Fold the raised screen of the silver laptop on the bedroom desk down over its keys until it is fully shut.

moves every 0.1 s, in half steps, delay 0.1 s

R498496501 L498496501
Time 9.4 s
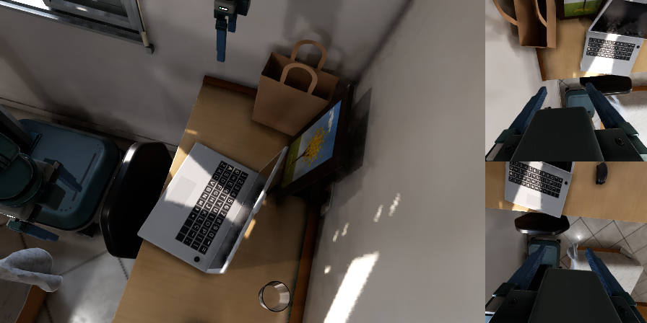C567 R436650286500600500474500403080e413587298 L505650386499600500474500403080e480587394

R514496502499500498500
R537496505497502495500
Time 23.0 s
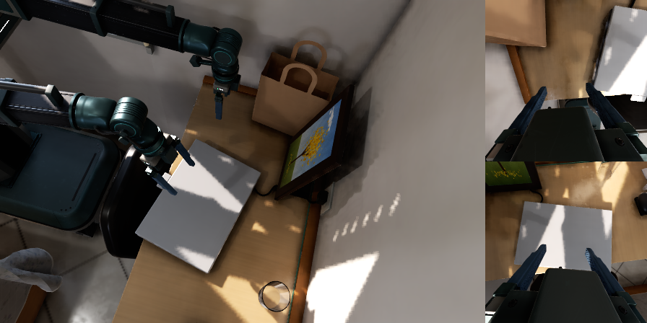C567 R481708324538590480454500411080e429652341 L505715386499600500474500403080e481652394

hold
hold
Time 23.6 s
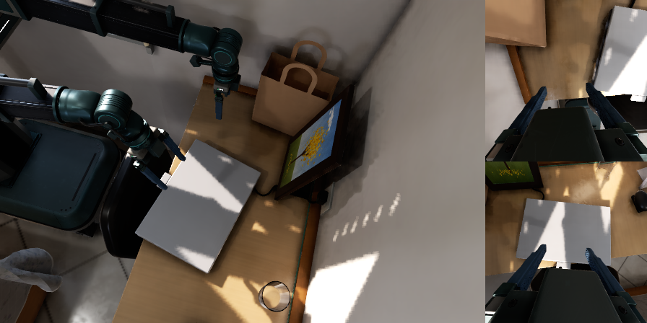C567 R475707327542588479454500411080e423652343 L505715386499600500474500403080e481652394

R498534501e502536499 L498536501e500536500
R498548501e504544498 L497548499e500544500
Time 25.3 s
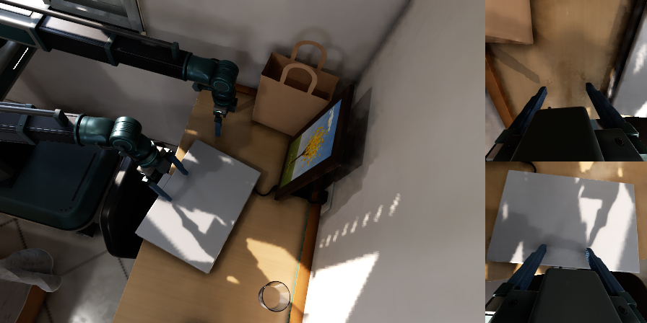C567 R475735327542588479454500411080e422679343 L505742386499600500474500403080e481679394

R499508498504500509500
R500508500505500511500
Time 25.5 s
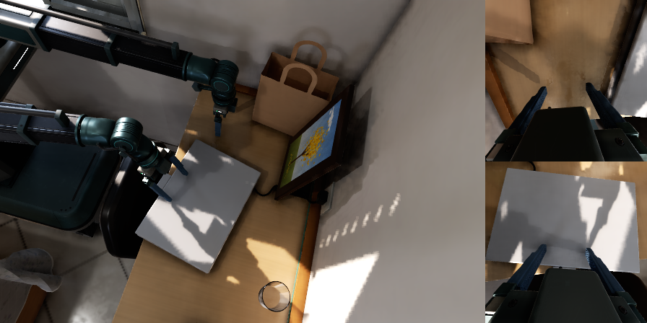C567 R474735327541589479454500411080e423679343 L505742386499600500474500403080e481679394

R498506501505500511500
R500504500504500509500
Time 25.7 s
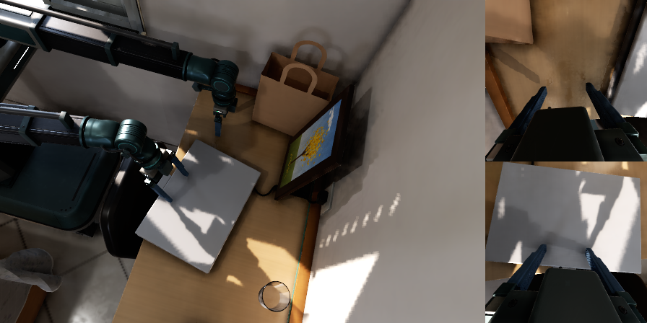C567 R475737327536591481454500411080e426679342 L505742386499600500474500403080e481679394

R499504498503500507500
R498502501503500505500
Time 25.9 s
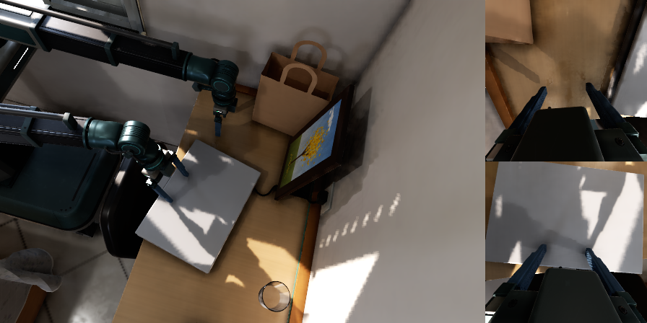C567 R475737327533593483455500411080e428679341 L505742386499600500474500403080e481679394

R497502499503500505500
R498502501503500505500
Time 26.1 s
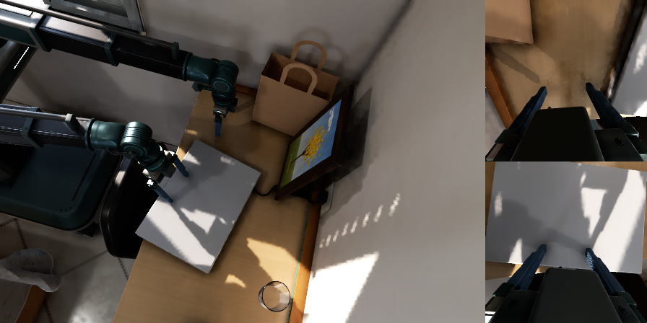C567 R475738327531593484455500411080e429679341 L505742386499600500474500403080e481679394

R500500500503500505500
R500500500504500505500
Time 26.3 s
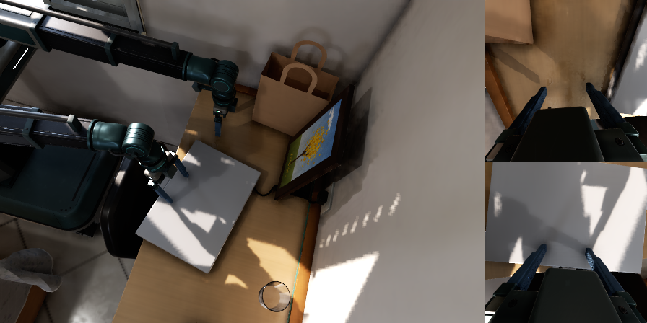C567 R475739327529594484455499411080e430679340 L505742386499600500474500403080e481679394

R499500498504500505500
R497500499503500505500
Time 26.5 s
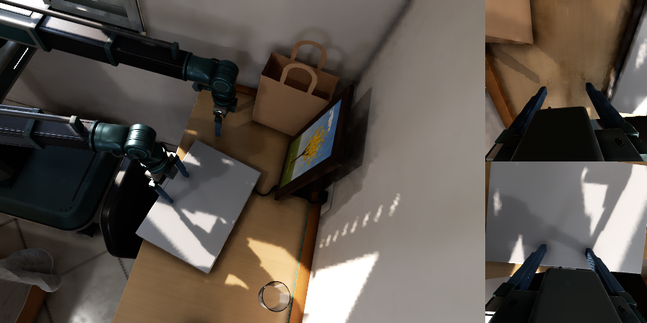C567 R475739327528595486455500411080e431679340 L505742386499600500474500403080e481679394

R498502501503500505500
R498502501503500507500
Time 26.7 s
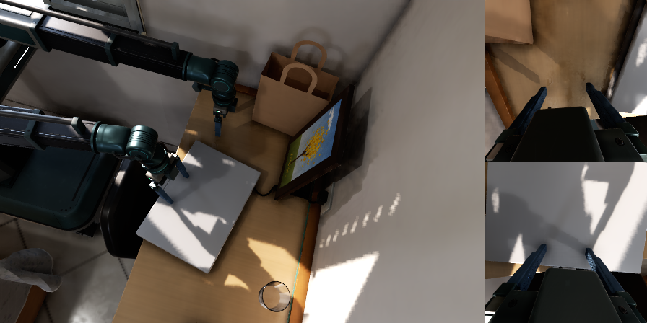C567 R475739327526596487455500411080e433679339 L505742386499600500474500403080e481679394

R498502501503500507500
R498496501499500498500
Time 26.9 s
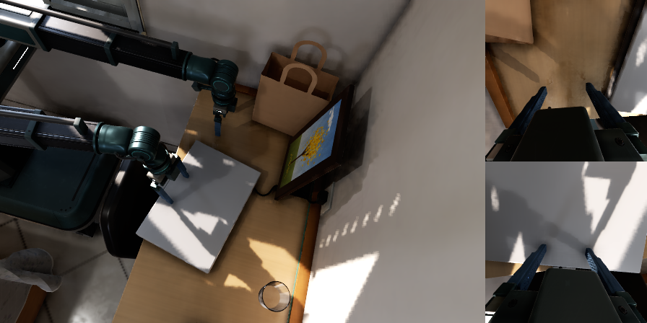C567 R475739327523596488455500411080e434679338 L505742386499600500474500403080e481679394

hold
hold
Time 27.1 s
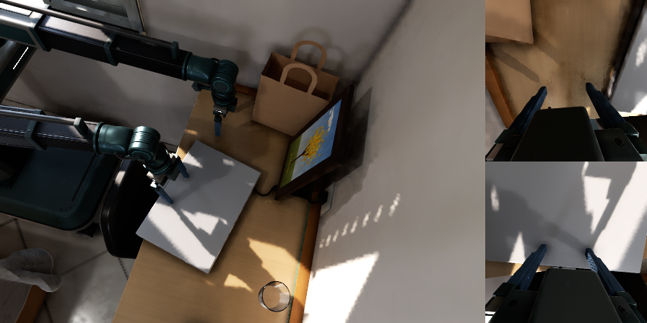C567 R475739327524596488455500411080e434679338 L505742386499600500474500403080e481679394

hold
hold
hold
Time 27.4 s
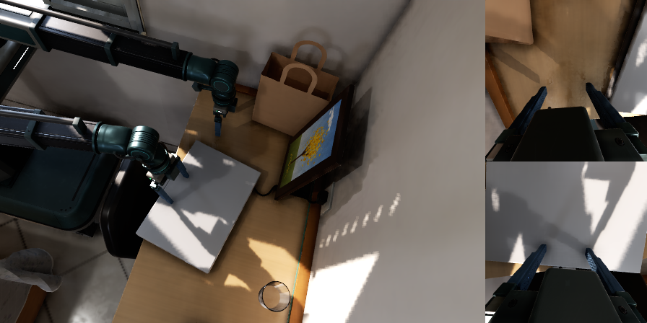C567 R475739327525596487455500411080e433679339 L505742386499600500474500403080e481679394

R500494500 L498494501
R500484500e500486500 L498484501e500486500
R498468501e500472500 L498468501e502472499
